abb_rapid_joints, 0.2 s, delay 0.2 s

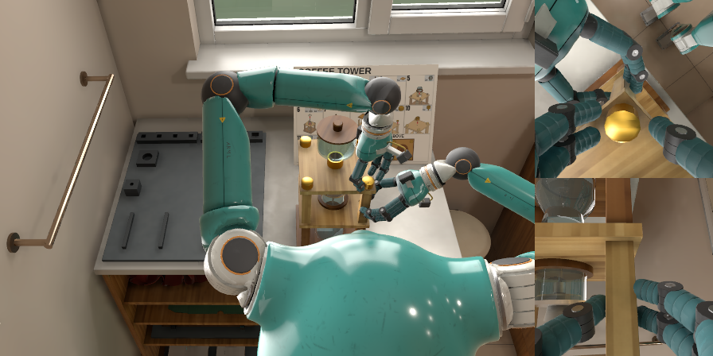R joints 50 56 -39 123 -72 57 50, 330 -16 1012, -15 83 -53, -98 -18 -1, 15, tips 0 -19 144, 12 14 146, -12 13 146. L joints 117 41 -75 108 -66 88 -126, 330 -10 1108, 1 0 -100, -79 62 -1, 36, tips 0 28 146, 12 -25 146, -12 -26 147. Torso joints 485. Base. Camera -471 95 1971, 67 10 -74, 11 -99 -4
T_ROB_R: MoveAbsJ [50.0,55.9,-39.2,122.8,-72.4,57.5,49.8], vmax, fine, tool0;
T_ROB_R: g_MoveTo 15.4;
T_ROB_R: Set_thumb [0.0,-18.8,144.2];
T_ROB_R: Set_index [11.5,14.1,146.3];
T_ROB_R: Set_middle [-11.5,13.4,146.0];
T_ROB_L: MoveAbsJ [117.1,40.8,-74.7,108.1,-65.6,88.1,-125.7], vmax, fine, tool0;
T_ROB_L: g_MoveTo 36.1;
T_ROB_L: Set_thumb [0.0,27.9,145.7];
T_ROB_L: Set_index [11.5,-24.9,146.4];
T_ROB_L: Set_middle [-11.5,-25.6,146.6];
Set_torso [484.6];
Set_base [0.0,0.0,0.0];

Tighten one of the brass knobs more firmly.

T_ROB_R: MoveAbsJ [49.9,55.9,-39.1,122.7,-72.2,57.6,49.5], vmax, fine, tool0;
T_ROB_R: g_MoveTo 0.8;
T_ROB_R: Set_thumb [0.0,10.4,129.6];
T_ROB_R: Set_index [11.5,-14.8,130.3];
T_ROB_R: Set_middle [-11.5,-9.1,135.2];
T_ROB_L: MoveAbsJ [117.9,41.0,-75.7,108.1,-65.1,87.4,-117.5], vmax, fine, tool0;
T_ROB_L: g_MoveTo 33.2;
T_ROB_L: Set_thumb [0.0,26.1,145.4];
T_ROB_L: Set_index [11.5,-25.0,146.4];
T_ROB_L: Set_middle [-11.5,-24.7,146.6];
Set_base [0.0,0.1,0.0];
